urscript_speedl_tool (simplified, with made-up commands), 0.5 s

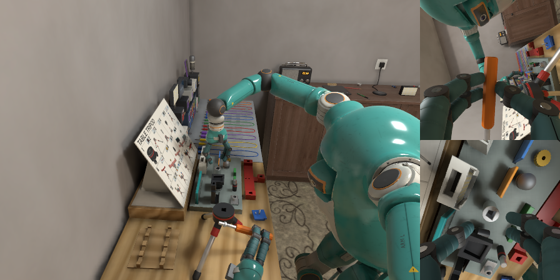R 39 630 1012, 5 100 2, 90 -5 43, 42, tips 0 -30 145, 12 29 147, -12 29 146. L 120 524 492, 32 -9 94, -29 94 19, 10, tips 0 14 144, 12 -14 146, -12 -14 147. Base. Camera 747, 1 47 88, 100 -1 0

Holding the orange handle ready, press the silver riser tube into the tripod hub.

right: speedl(in_tool([0.000, 0.000, 0.000, 0.00, 0.00, 0.00]), a=5)
right: rq_move(169)
right: set_thumb([0.000, 0.000, 0.000])
right: set_index([0.000, 0.000, 0.000])
right: set_middle([0.000, 0.000, 0.000])
left: speedl(in_tool([0.023, 0.018, -0.007, 0.01, 0.00, -0.04]), a=5)
left: rq_move(255)
left: set_thumb([0.000, 0.000, 0.000])
left: set_index([0.000, 0.000, 0.000])
left: set_middle([0.000, 0.000, 0.000])
set_base([0.000, 0.000, 0.000])
